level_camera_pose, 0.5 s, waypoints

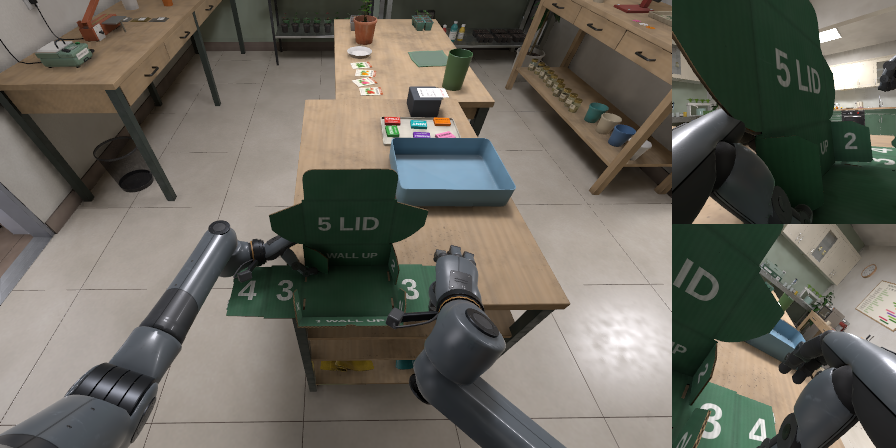R 199 525 313, 12 92 36, 30 -38 87, 79, tips 17 -1 124, 28 95 125, 6 94 125, -17 94 121. L -39 626 445, 81 58 -12, -50 57 -65, 55, tips 20 -11 121, 27 -83 125, 6 -83 125, -16 -84 121. Base. Head 0 49. Camera 1439, 0 75 66, 100 0 0
R550631328512592536530462587079t500500500i500500500m500500500r500500500 L490657361581558488450557435055t500500500i500500500m500500500r500500500 B500500500 E500500

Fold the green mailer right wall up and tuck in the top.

R571650309494589546525457587094t500491499i501508499m500509500r499509500 L490660362581558490450558436067t480512497i500499500
